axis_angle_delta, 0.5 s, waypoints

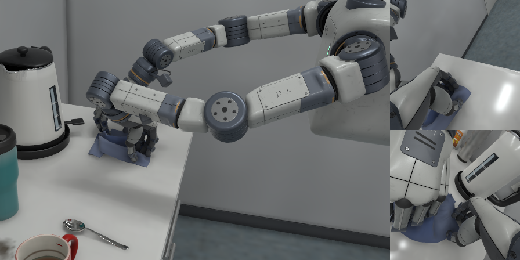R 568 15 16, 0 1 -100, 85 53 1, 32, tips 15 24 124, 21 70 126, 4 71 125, -12 71 122, -27 73 109. L 485 110 15, 1 0 -100, 53 85 0, 25, tips 15 -29 123, 21 -68 125, 4 -70 125, -12 -66 122, -27 -69 109. Camera 310 1036 628, 5 -87 -49, -99 -12 11

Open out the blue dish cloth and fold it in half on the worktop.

right position: 0.1 0.0 -0.5; gripper: 3.3; thumb: 0.0 -0.1 0.0; index: 0.0 0.0 0.0; middle: 0.0 0.0 0.0; ring: 0.0 0.0 0.0; little: 0.0 0.0 0.0
left position: 0.0 0.1 -0.2; rotation: 0.99 -0.01 0.12 0.2; gripper: 2.6; thumb: 0.0 0.1 0.1; index: 0.0 0.1 0.0; middle: 0.0 0.1 0.0; ring: 0.0 0.3 0.0; little: 0.0 0.3 0.0
